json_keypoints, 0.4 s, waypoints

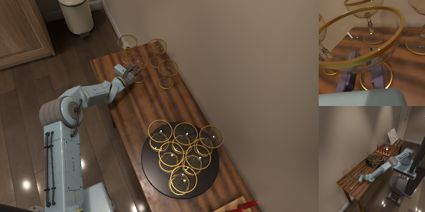R 505 629 65, 92 39 -12, 39 -92 0, 24. Camera 248 -12 980, 25 41 -88, 90 -43 6
{"arm": {"points": [394.7, 583.1, 79.6, 496.0, 649.5, 65.6, 513.0, 609.2, 65.4]}}

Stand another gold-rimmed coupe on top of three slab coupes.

{"arm": {"points": [394.4, 582.8, 79.3, 500.3, 638.4, 65.3, 508.1, 620.0, 65.2]}}
